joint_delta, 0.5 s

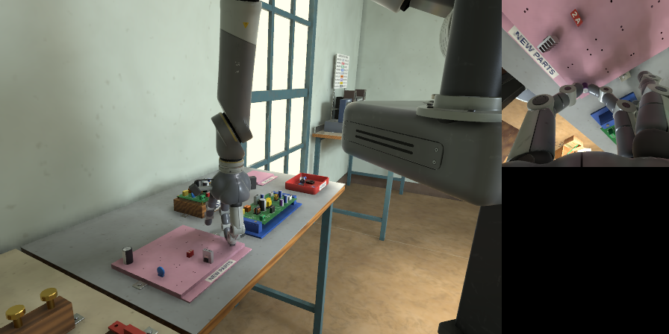R joints -52 56 -13 114 41 15 -10, 424 297 30, 5 1 -100, 99 12 5, 6, tips 0 -16 175, 30 99 175, 0 14 178, -30 105 172. Torso joints 917. Base. Camera -321 455 419, 93 -26 -26, -27 -96 1

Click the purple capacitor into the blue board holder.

R482432445522444570498494t500522489i500500500m500465480r500504498 B500500500
